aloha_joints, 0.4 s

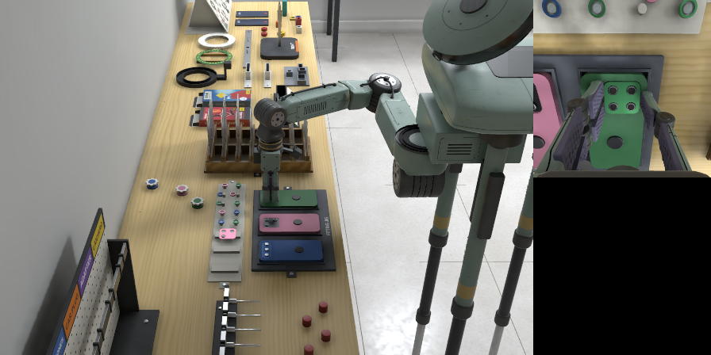R joints 89 96 -82 121 99 -93 33, 587 -190 40, 0 0 -100, 0 -100 0, 43. Torso joints 617. Base. Camera 591 1365 1120, 0 -83 -55, -100 0 -1
[1.554, 1.680, -1.438, 2.119, 1.735, -1.625, 0.580, 0.36, 0.617, 0.000, 0.000, 0.000]

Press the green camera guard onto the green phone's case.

[1.554, 1.687, -1.422, 2.116, 1.748, -1.635, 0.580, 0.48, 0.617, 0.000, 0.000, 0.000]
